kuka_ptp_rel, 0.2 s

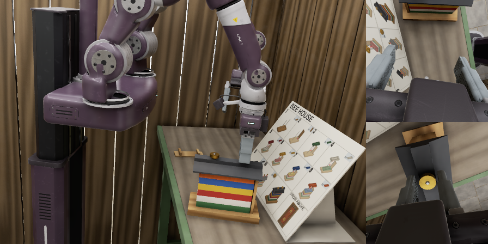R joints -2 23 29 98 1 30 4, 437 -172 175, 1 1 -100, -5 -100 -1, 33. L joints -12 14 37 87 39 47 -115, 428 1 251, -7 -46 -88, -99 16 -1, 94. Torso joints 824. Base. Camera 321 -1108 555, -6 95 -31, 99 9 9

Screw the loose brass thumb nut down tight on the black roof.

R: PTP_REL {A1 0.29, A2 -0.06, A3 0.15, A4 -0.15, A5 0.60, A6 0.08, A7 -24.15}
L: PTP_REL {A1 -0.02, A2 -0.07, A3 -0.05, A4 0.04, A5 -0.05, A6 0.04, A7 0.08}
L: GRIP(94.0)
